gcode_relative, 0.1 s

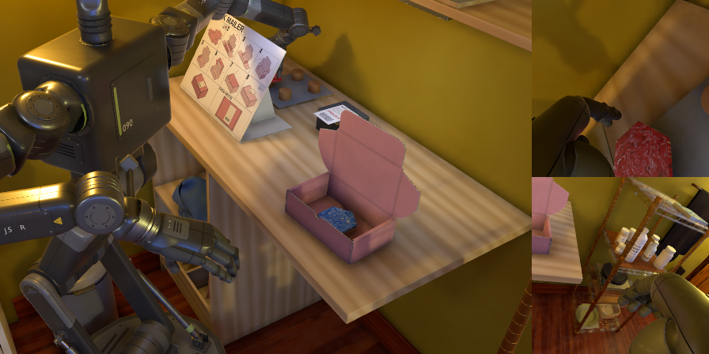R 373 -278 1130, 8 24 -97, 91 38 17, 80, tips 15 -1 124, 21 94 126, 4 95 126, -13 95 122, -28 96 107. L 49 807 975, -13 -18 -97, 81 -58 0, 96, tips 15 12 123, 24 -106 124, 6 -107 125, -10 -41 66, -22 -39 59. Base. Camera 710 -866 1797, -30 76 -58, 92 39 4

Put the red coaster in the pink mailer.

T1 G91 G1 X0.0 Y0.0 Z0.0 A0.0 B0.0 C0.0 S79.9
T2 G91 G1 X-0.4 Y-0.1 Z-6.6
